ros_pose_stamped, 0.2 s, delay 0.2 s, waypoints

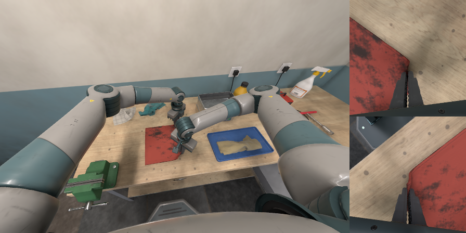R 432 -97 932, 7 0 -100, 70 71 5, 5. L 620 -94 932, -5 0 -100, 71 -71 -3, 4. Base. Head -8 48. Camera 135 -13 1581, 66 -9 -75, -14 -99 0
right_pose: {position: {x: 0.4322, y: -0.0966, z: 0.9318}, orientation: {x: 0.380, y: 0.924, z: 0.012, w: 0.031}}
right_gripper: {position: 0.0045}
left_pose: {position: {x: 0.6197, y: -0.0940, z: 0.9316}, orientation: {x: -0.924, y: -0.383, z: 0.021, w: 0.010}}
left_gripper: {position: 0.0043}
base: {forward: 0.0000, left: 0.0000, turn_left: 0.000}
head: {pan: -0.140, tilt: 0.839}

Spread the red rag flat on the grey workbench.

right_pose: {position: {x: 0.4327, y: -0.1088, z: 0.9193}, orientation: {x: 0.380, y: 0.925, z: -0.002, w: -0.002}}
right_gripper: {position: 0.0036}
left_pose: {position: {x: 0.6195, y: -0.1068, z: 0.9184}, orientation: {x: -0.923, y: -0.385, z: 0.000, w: -0.001}}
left_gripper: {position: 0.0031}
base: {forward: -0.0004, left: 0.0000, turn_left: 0.000}
